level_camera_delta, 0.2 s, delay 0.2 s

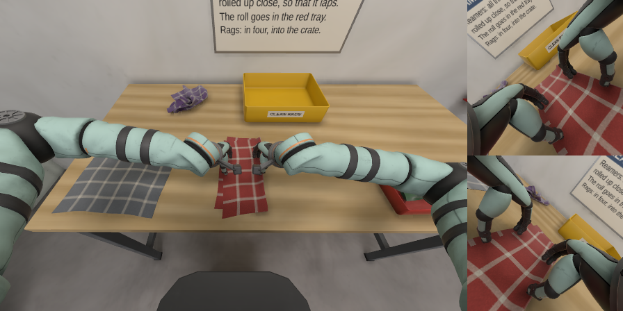R 78 438 308, -16 99 1, -14 -4 99, 50, tips 13 8 104, 18 70 105, 3 71 105. L -20 439 309, 16 99 1, -14 4 -99, 50, tips 13 -8 105, 18 -71 106, 3 -71 105. Base. Head 0 42. Camera 468, 0 79 61, 100 0 0

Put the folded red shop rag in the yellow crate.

R501513500500500500501t500500500i500500500m500500500 L500512500500500500501t500500500i500500500m500500500 B500500500
